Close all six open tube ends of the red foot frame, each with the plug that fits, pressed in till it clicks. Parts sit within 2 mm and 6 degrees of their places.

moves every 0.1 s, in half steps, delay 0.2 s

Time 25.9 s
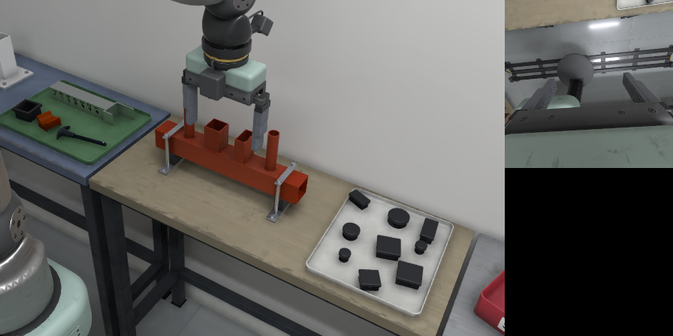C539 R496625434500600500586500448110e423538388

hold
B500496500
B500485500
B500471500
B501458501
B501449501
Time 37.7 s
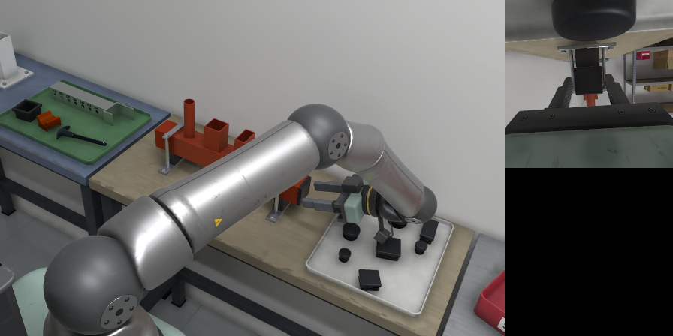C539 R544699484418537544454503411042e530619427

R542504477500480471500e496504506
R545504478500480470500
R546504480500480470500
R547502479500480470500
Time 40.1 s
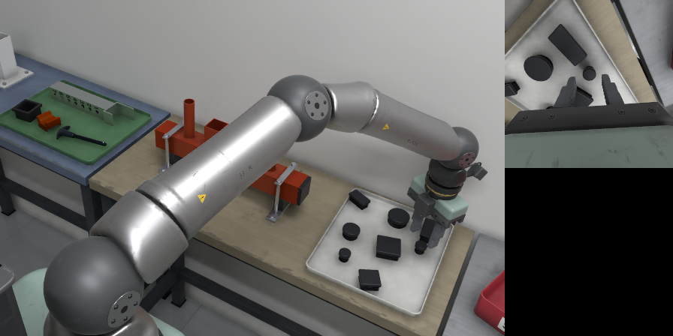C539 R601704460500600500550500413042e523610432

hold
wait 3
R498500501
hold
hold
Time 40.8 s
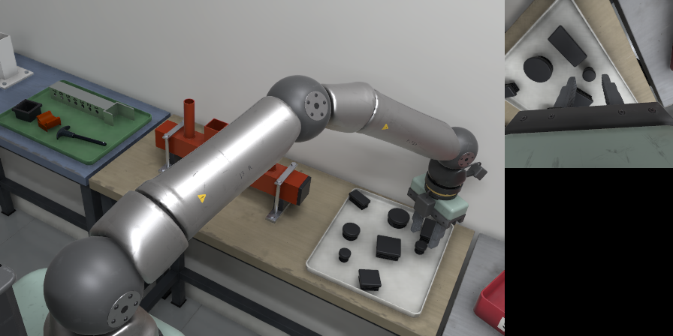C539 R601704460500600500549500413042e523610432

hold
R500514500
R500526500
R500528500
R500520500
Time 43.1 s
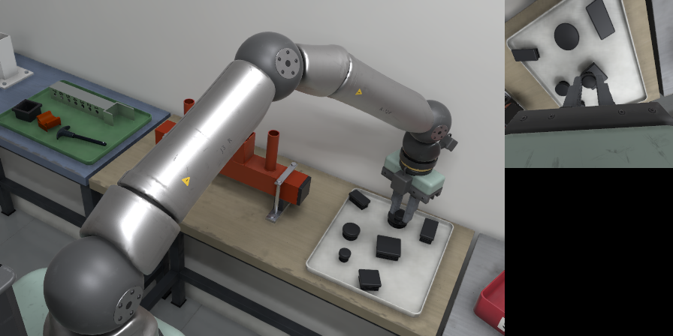C539 R583690466500600500566500425022e507591436

R423442533501478502500e440446498
R422446537501478502500
R422446541498478501500
R421450544498478501500
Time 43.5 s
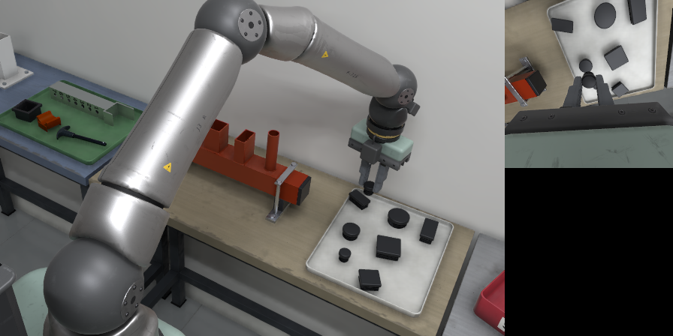C539 R566677473500600501578500438022e494579435

R419456545500478500500
R416460547500478500500
R415466545500478500500
R415470545500478500500
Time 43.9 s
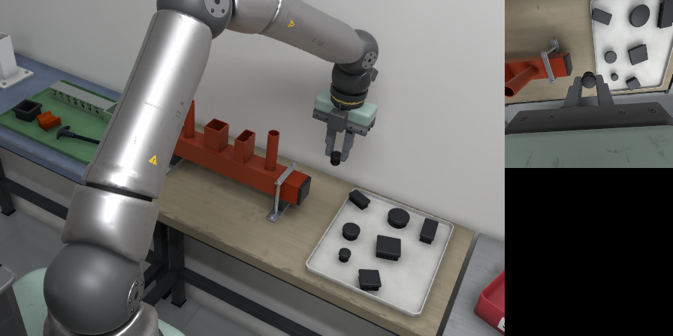C539 R548667483500600500588500452022e482571434

R413472546500480500500e451486498
R419478545499480503500e455494503
R428486539499482503500
R449498527500486500500
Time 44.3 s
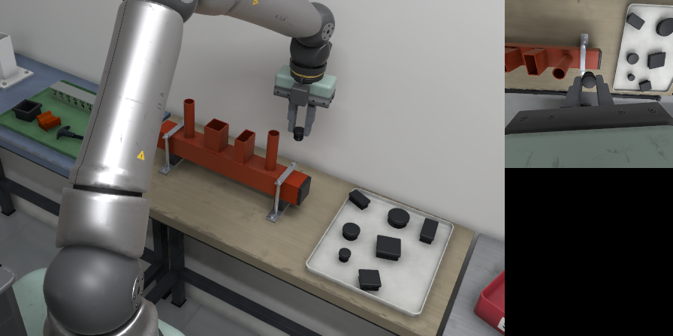C539 R529661493500600500594500467022e471568433

R466506517502492499500
R484508509500496500500
hold
hold
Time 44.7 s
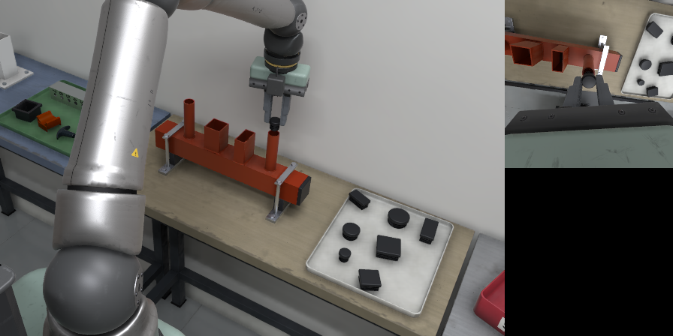C539 R521661498500600500596500474022e468568434

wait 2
R502508499
R502516499
R502520499
R502522499
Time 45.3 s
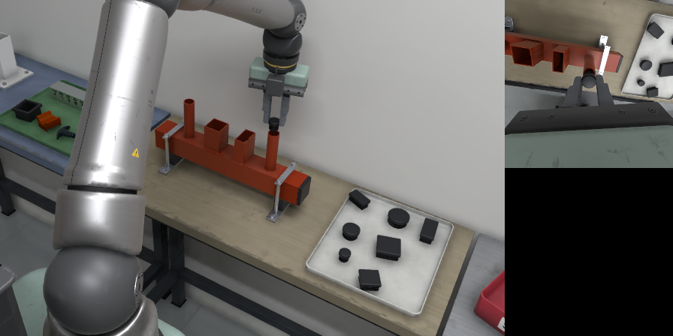C539 R521662498500600500596500474022e468568434

R500522500
R500524500
R500530500
R500538500
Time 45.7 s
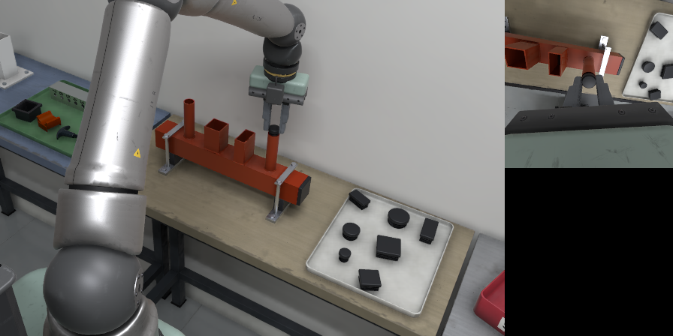C539 R522667498500600500596500474022e469570436

R500540500
R500540500
hold
hold
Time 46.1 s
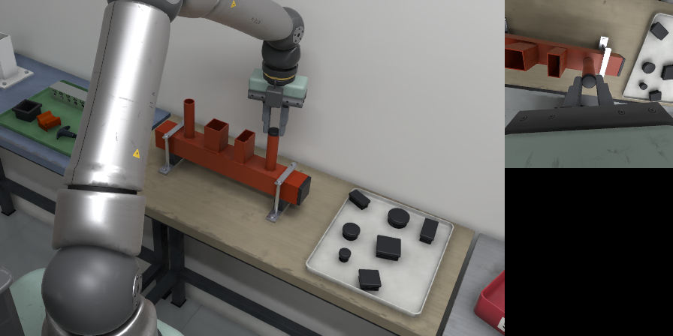C539 R521667498501600500596499474022e468570436

R500518500
R500498500
R500494500501500502500
hold
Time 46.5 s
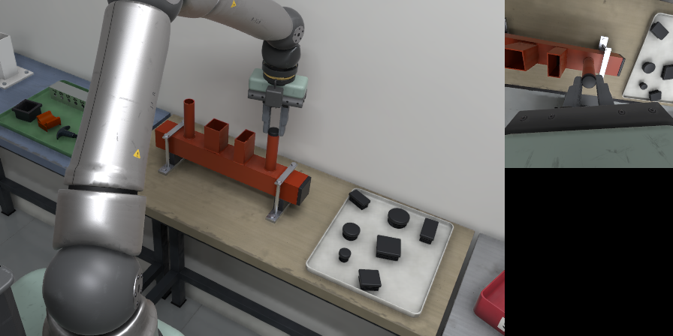C539 R521667498501600500596499474022e468570435

hold
R502494499501500502517
hold
hold
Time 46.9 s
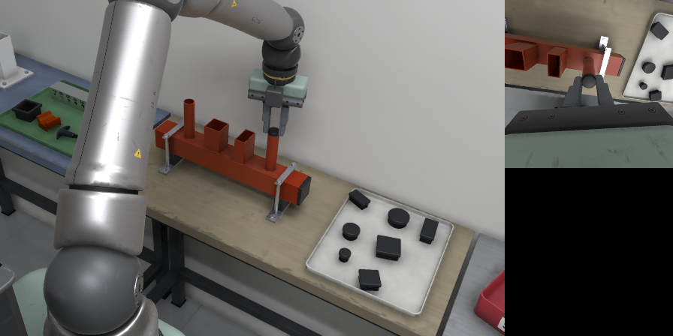C539 R522667498501600500596499474037e469569435

hold
hold
hold
R504486500500494500500
R515472500500488500503
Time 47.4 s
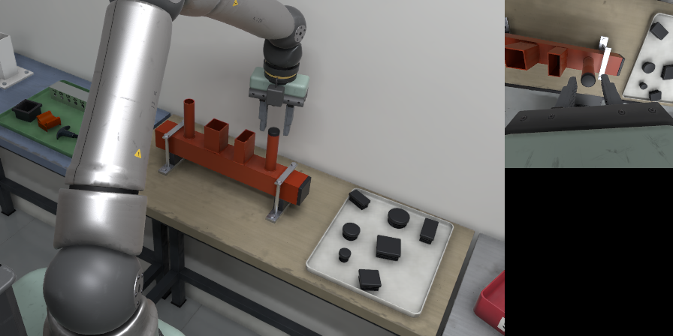C539 R522667498500600500596500474039e469569435

R543474498500480500500
R572490499498472501500
R591512499498468501500e560534517
R598530500500466500500e565544519
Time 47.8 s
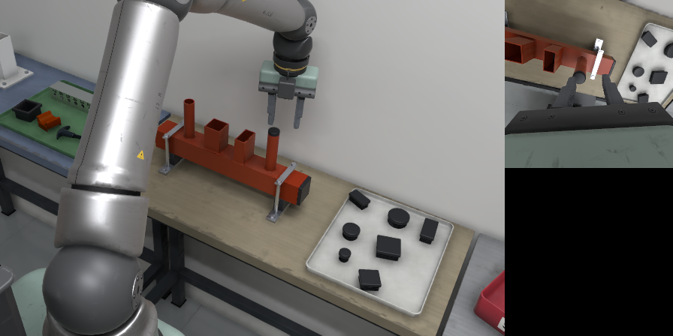C539 R531662497500600500599500488042e475570434

R594552500502464499500e569552517
R584566497502462499500
R575576497500462500500
R572582499500464500500
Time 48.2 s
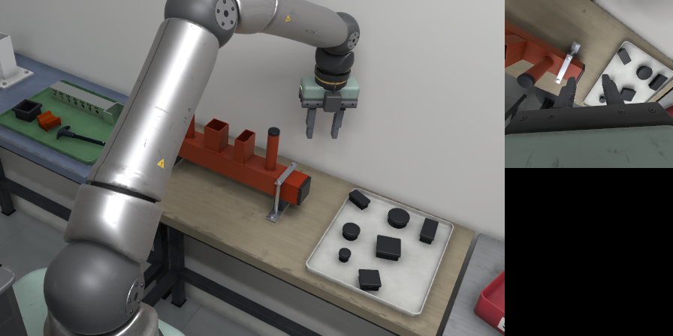C539 R551672497500600500599500516042e490581438

R568586500502464499500
R565584499502464499500
R558578498502466499500
R550572499502470499500
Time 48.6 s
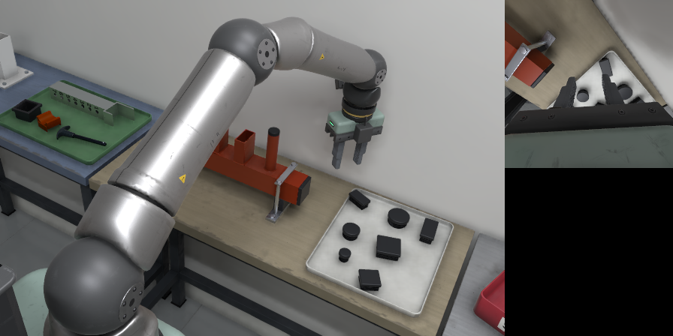C539 R566690496500600500590501543042e505597440

R532556499500478500500
R517540499500486500500
R505520502
hold
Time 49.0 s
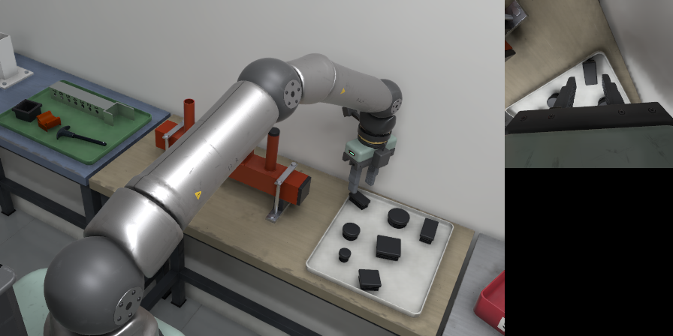C539 R574703496499600500581501558042e513609440

R500500500
hold
R500502500
R500512500
R499524498
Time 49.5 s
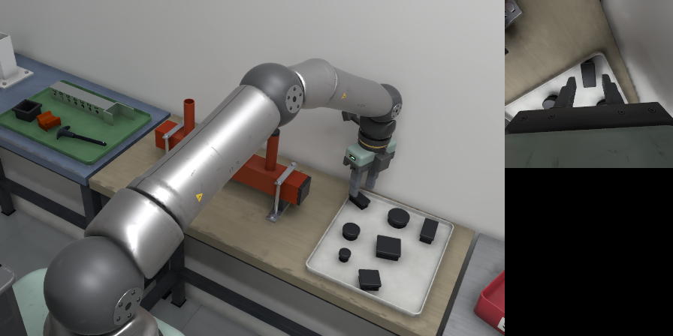C539 R574704496500600500581500559042e513610440

R499528498
R500522500500498500500
R500512500
hold
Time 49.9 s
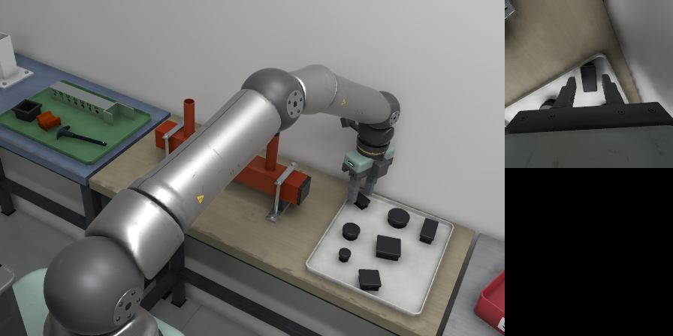C539 R574709496500600500581500559042e514613440

hold
R501500502500500500470
hold
R500500500
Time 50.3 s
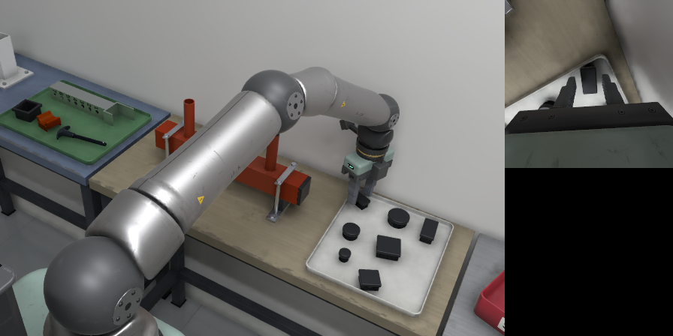C539 R574710496500600500581500559037e514613440

hold
hold
hold
R496486502500506500500
R491470504500512500500
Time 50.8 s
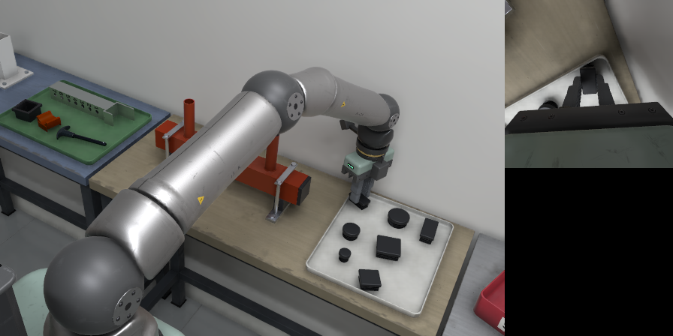C539 R574710496500600500581500559024e514613440

R474454510500520500500e469462509
R459446516500526500500
R443440524500532500500
R433442528500536500500
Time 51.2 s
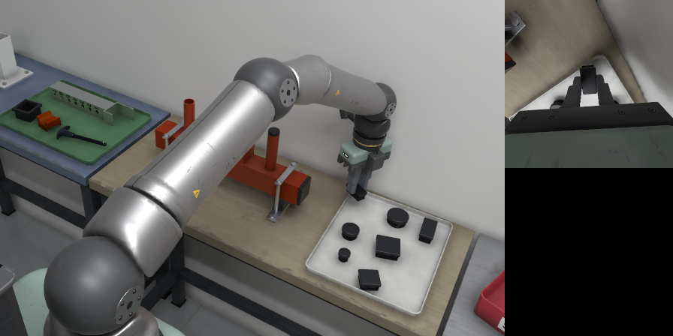C539 R569701498500600500588500547024e508606442

R426444531500536500500
R424448530498536501500
R424448530498536501500
R425448529500536500500
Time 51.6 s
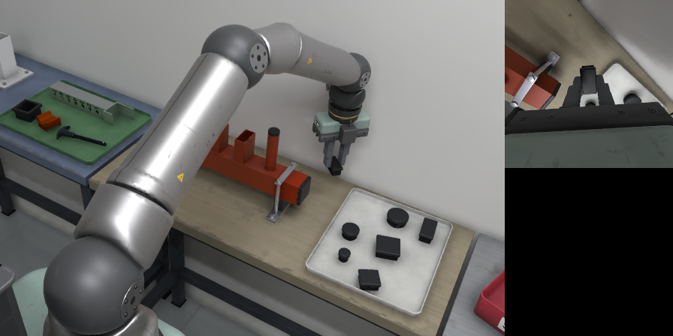C539 R553688505500600500598500521024e495595444

R424448530500536500500
R423450528500536500500e439474505
R422452526500536500500
R418454517498536501500
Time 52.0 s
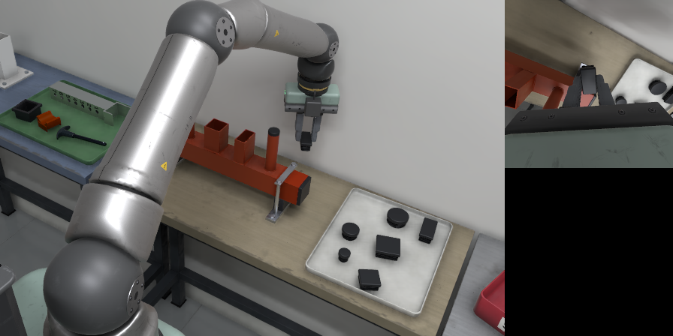C539 R536677511501600501600500493024e482587445

R416460503501536502500
R415470486500534500500
R422482472500532500500
R433494464498530501500
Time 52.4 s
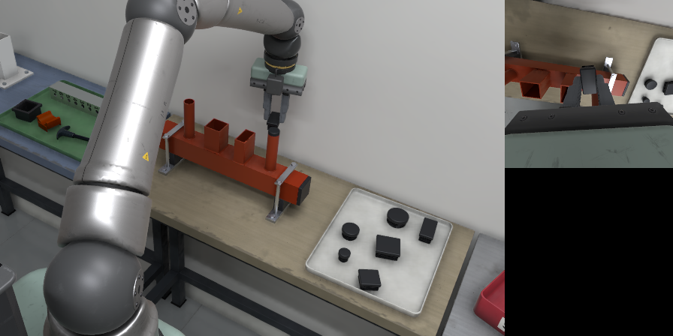C539 R518668512500600501594500466024e468579442

R456508471498522501500
R475516483500514500500
R490514492
R497504497500502500500
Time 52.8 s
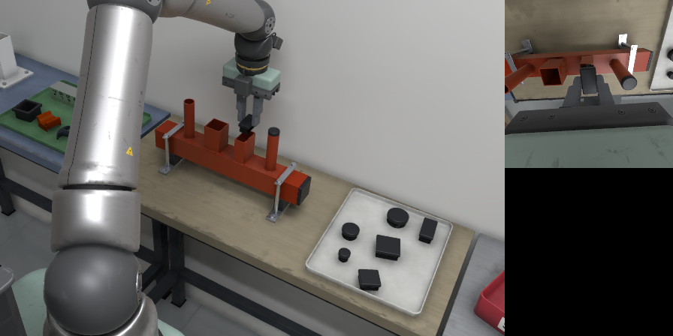C539 R507669506500600500587500450024e460573439

hold
hold
R501508502e496508506
R501518502e496512511
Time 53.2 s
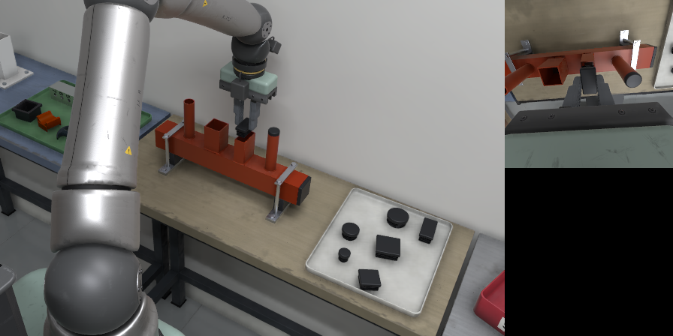C539 R507670506500600500586500450024e460573438

R499522503
R500520500
R500522500
R500526500
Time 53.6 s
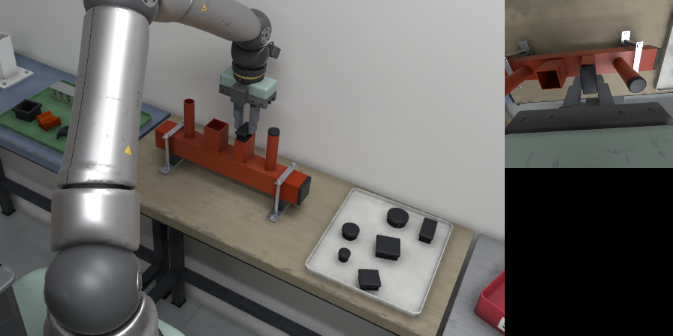C539 R507674506500600500586500450024e459575440

R500530500
R500538500
R500542500
hold
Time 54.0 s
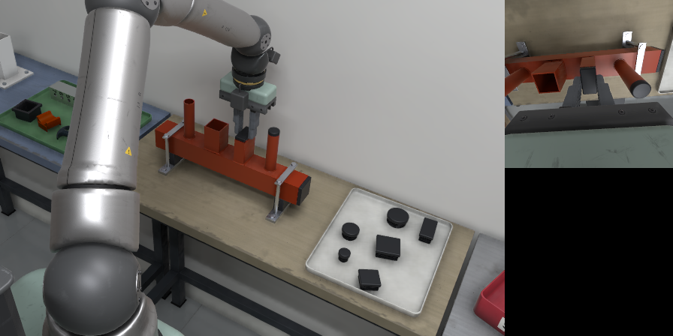C539 R507676506500600501586500450024e460576441

hold
R500518500
R500498500
R500494500
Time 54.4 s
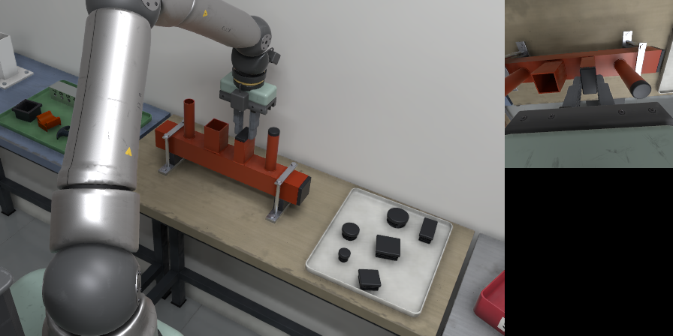C539 R507676506500600501586500450024e460576441

hold
hold
R500494500500500500516
hold
hold
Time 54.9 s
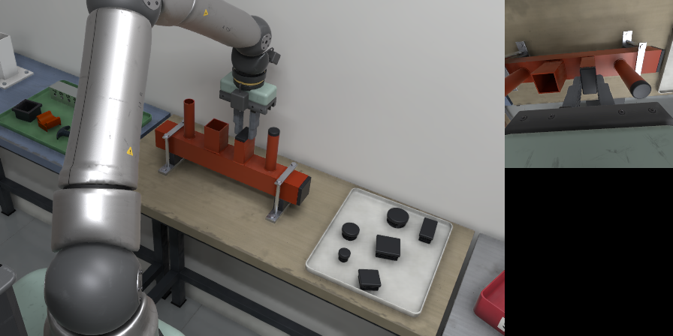C539 R507676506500600501586500450029e460575440

hold
hold
hold
R499484498500498500500
R496468491500496500516
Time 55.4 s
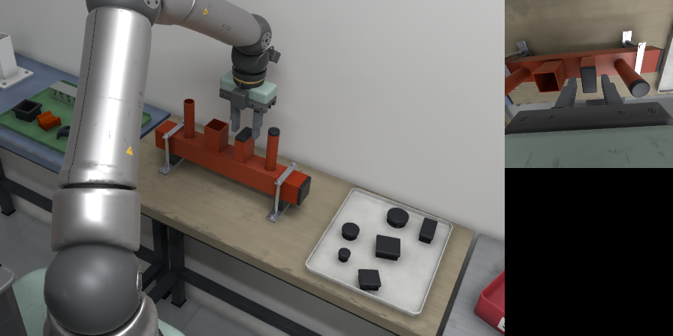C539 R507675506500600501586500450040e460575440

R488462468500492500500
R484468444500490500500
R508488424500488500500e495456459
R538512413498486501500
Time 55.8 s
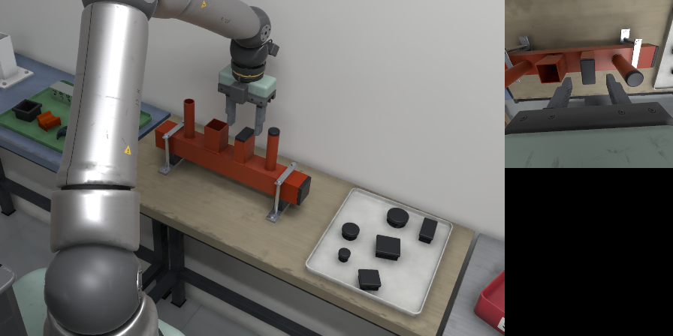C539 R505669502500600501589500454056e458567434

R560526414498486501500
R571530418500486500500
R573534423500486500500
R576538429498486501500
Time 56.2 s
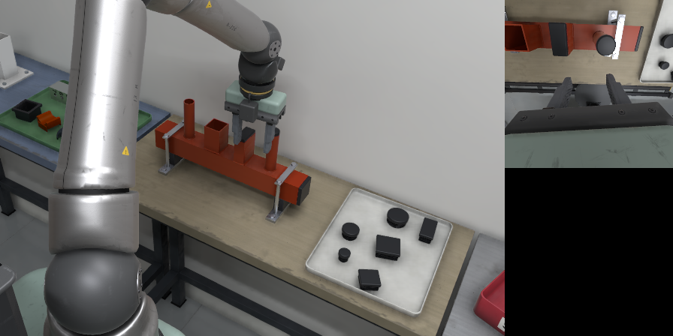C539 R514671483500600501593500463056e464562428

R577538433500486500500
R578540434500486500500e555512501
R581540435499486498500
R581542437499486498500
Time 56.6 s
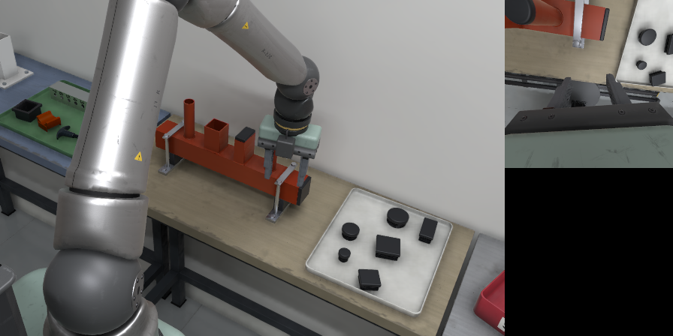C539 R531680467499600501596501473056e477563427

R581542437500486500500
R580544438500486500500
R580544440500486500500
R579546441500486500500
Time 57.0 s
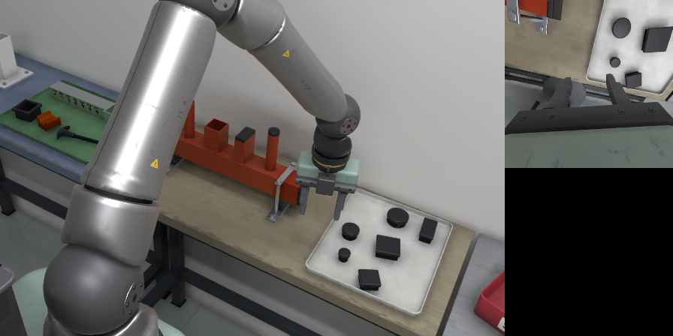C539 R549689453500600500599500484056e493567425

R572544446500488500500e564536491
R562542453500490500500
R544536467499492498500
R529528481501494497500
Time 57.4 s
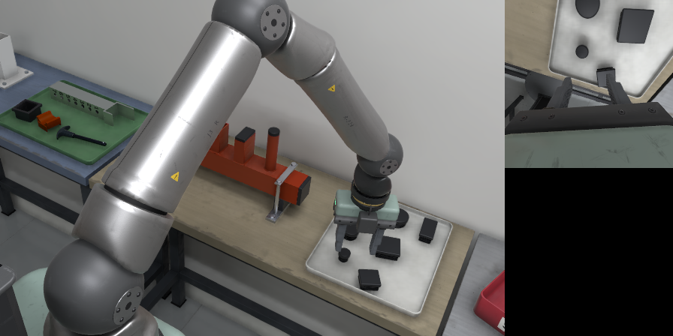C539 R565699441499600500600501494056e508575423

R510514493
R503504497
hold
hold
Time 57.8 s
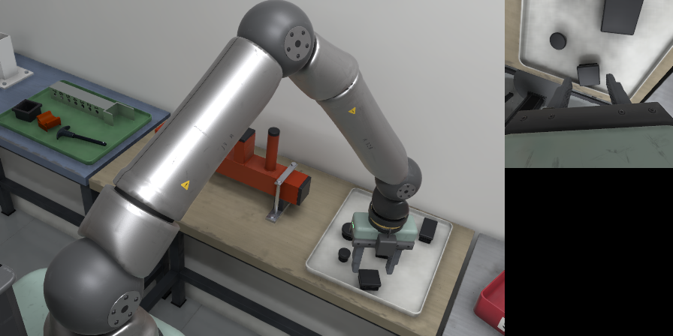C539 R570704437500600500600500498056e512578422

R500514500
R498526501
R498528501
R500520500
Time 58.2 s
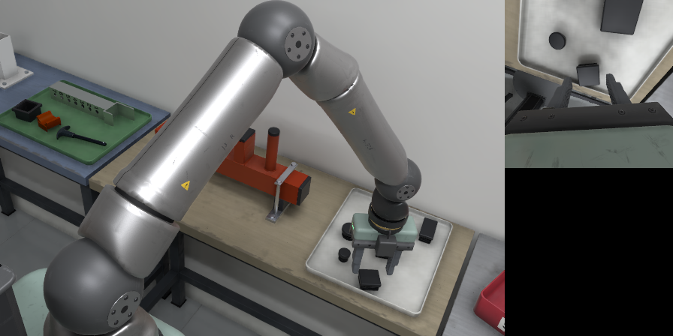C539 R570706437500600500600500498056e513579422

R501510497
hold
R500500500
R500500500500500500471
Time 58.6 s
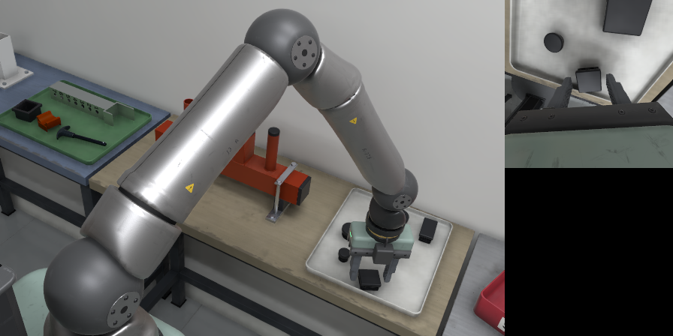C539 R570710436500600500600500498056e514581423

hold
R500500500
hold
hold
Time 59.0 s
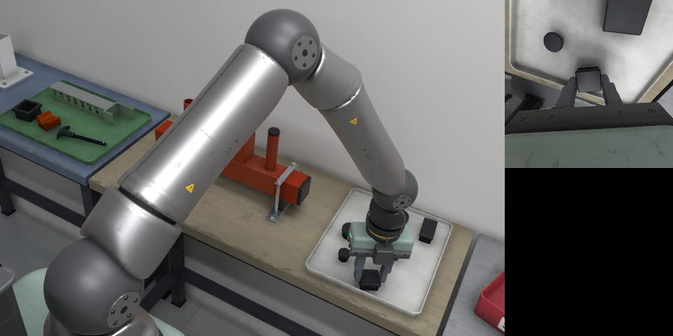C539 R570710436500600500600500498039e514581423

hold
R497484503
R489468509500504500500
R471452519500508500500
R456442533498510501500
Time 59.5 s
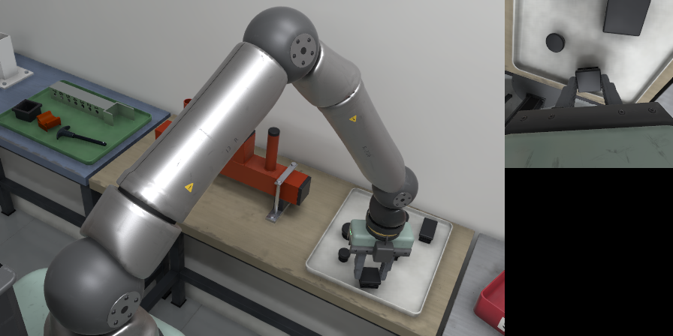C539 R569706437500600500600500496039e512579423

R437440546498510501500
R425444553500512500500e421460515
R421446559500512500500
R422450561500512500500
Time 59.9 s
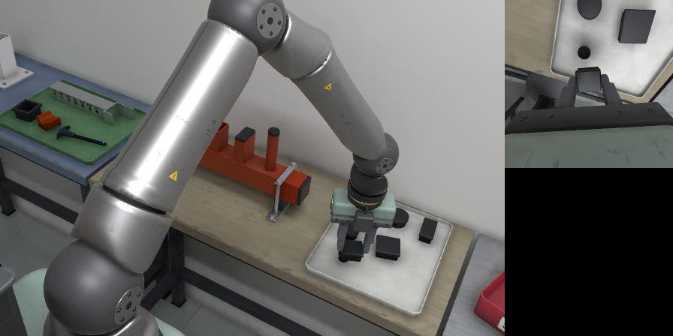C539 R556694447500600500599500488039e497569425

R423452563501512502500
R423452563501514502500
R422454566498514501500
R423456567500512500500e433488506
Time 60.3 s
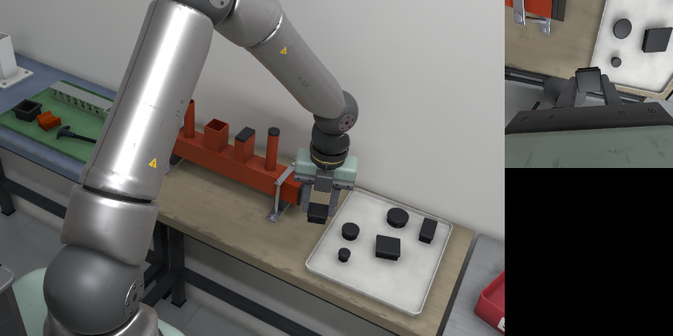C539 R539683461500600501598500478039e482563426

R423456567500512500500
R425458567500512500500
R426460570500512500500
R425464573500512500500
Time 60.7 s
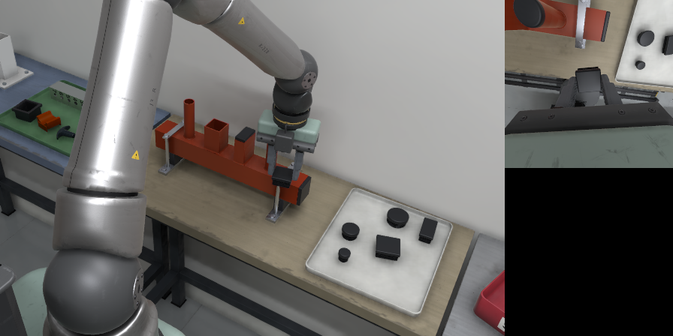C539 R522673476500600500595500469039e468561426

R425470577500512500500
R428478583501514502500e459522525
R434488587501514502500e463534534
R437498590500512500500
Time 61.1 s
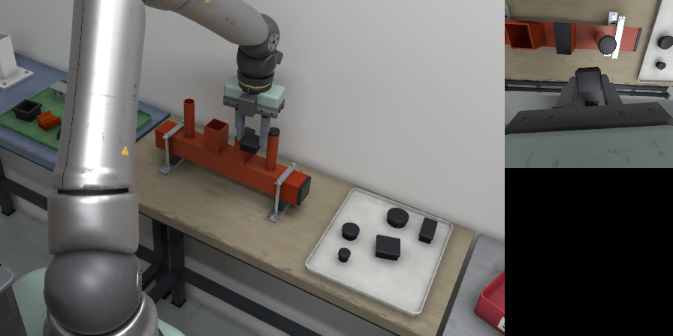C539 R506666493500600500591500460039e458563430

R444506584500510500500
R452514574500510500500
R466518552503508501500
R481520531503506501500
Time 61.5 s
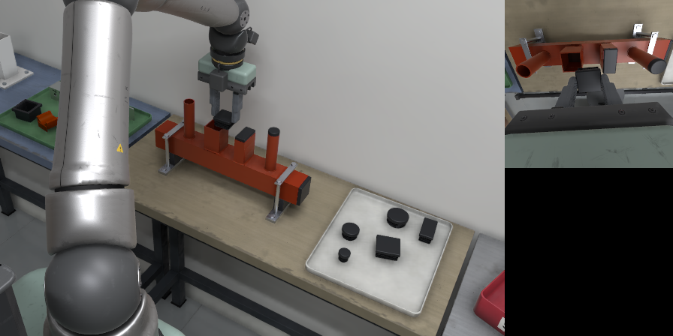C539 R493667511500600499588499452039e453573439

R493512514
R498506505
R500500500
hold
